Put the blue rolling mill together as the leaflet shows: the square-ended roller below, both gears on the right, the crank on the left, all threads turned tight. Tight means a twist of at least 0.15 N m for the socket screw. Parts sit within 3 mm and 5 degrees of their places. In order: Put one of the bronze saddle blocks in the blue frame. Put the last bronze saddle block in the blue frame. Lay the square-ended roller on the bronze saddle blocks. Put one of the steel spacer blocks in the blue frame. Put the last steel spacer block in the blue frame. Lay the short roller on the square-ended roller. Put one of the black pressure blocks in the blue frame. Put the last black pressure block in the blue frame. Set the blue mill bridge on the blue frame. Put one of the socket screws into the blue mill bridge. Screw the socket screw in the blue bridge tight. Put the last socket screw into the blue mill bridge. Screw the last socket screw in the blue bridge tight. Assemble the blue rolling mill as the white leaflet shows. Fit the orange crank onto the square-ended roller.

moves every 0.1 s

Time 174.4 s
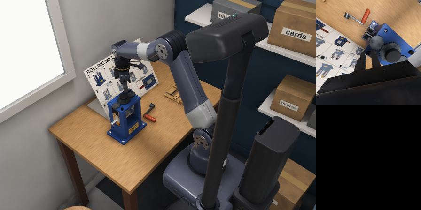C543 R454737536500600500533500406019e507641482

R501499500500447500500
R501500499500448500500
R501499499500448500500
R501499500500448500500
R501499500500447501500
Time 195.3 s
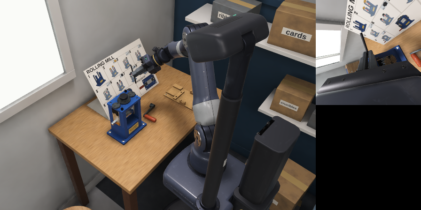C543 R463725551418557494551577538006e531639492

R482493486484508503500
R482496485484507503500
R484501486486506503500
R488507489489505502500
R493510493493503502500
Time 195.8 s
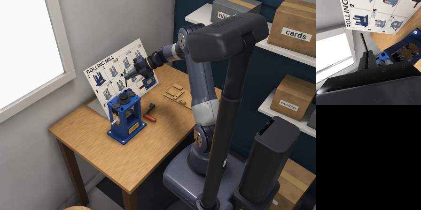C543 R453725544414550490550586509006e527639491

R497510497497501501500
R500506499
R500501499500500500500
hold
R501499500
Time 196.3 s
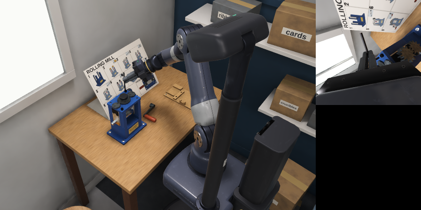C543 R452728543414549489549587506006e526641493

hold
hold
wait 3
R501502500500499500500
R501505500501498501500
R501506500
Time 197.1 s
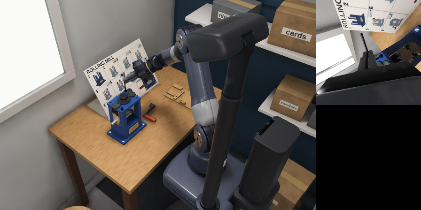C543 R453729543414549488548587507006e526641494

R501504500
R501502499
hold
hold
hold
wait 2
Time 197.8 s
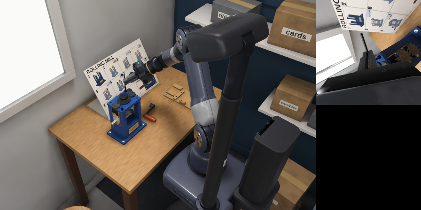C543 R453730543413549488548587507006e526642495

R501499500
R502499500
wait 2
R502499500500503499500
R503500500500506499500
R504500500500509499500
R505500500500511499500
